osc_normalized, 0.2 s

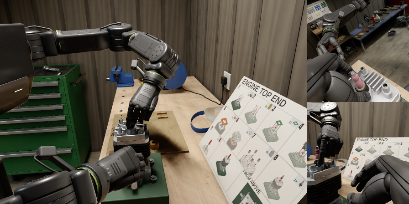R 482 -99 175, -18 76 -63, 79 49 36, 11, tips 13 27 105, 18 51 105, 3 51 105, -10 52 102, -23 53 92. L 460 43 198, -35 0 -94, 8 100 -3, 8, tips 15 -25 105, 14 -53 106, 6 -38 53, -8 -35 48, -18 -34 43. Base. Camera 625 -479 462, -18 92 -35, 98 18 -4

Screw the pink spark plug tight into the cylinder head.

[0.000, 0.000, 0.000, 0.000, 0.000, 0.000, 0.73, 0.000, 0.000, 0.000, 0.000, 0.000, 0.000, 0.000, 0.000, 0.000, 0.000, 0.000, 0.000, 0.000, 0.000, 0.000, 0.005, 0.002, -0.001, -0.003, 0.000, 0.042, 0.79, 0.006, 0.070, 0.019, -0.002, -0.063, 0.019, 0.000, 0.000, 0.000, 0.000, 0.000, 0.000, 0.000, 0.000, 0.000, 0.000, 0.000, 0.000]
